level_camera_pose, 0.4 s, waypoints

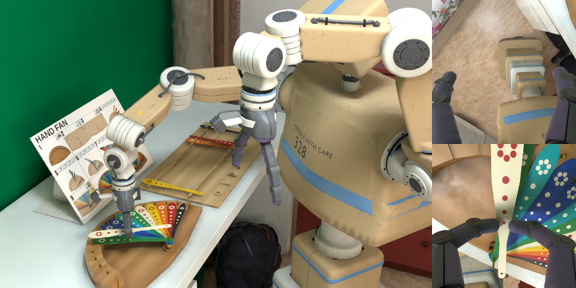R -240 878 1184, 0 100 0, -20 0 98, 10, tips 0 -14 130, 0 13 130. L 71 510 851, 0 100 0, -44 0 90, 126, tips 0 75 146, 0 -74 147. Base. Camera 1678, 0 46 89, 100 0 0
R440720546500600500480500598010t500500500i500500500 L518627463500600500456500590126t500500500i500500500 B500500500

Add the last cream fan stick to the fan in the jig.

R440720546500600500480500598000t500503499i500496498
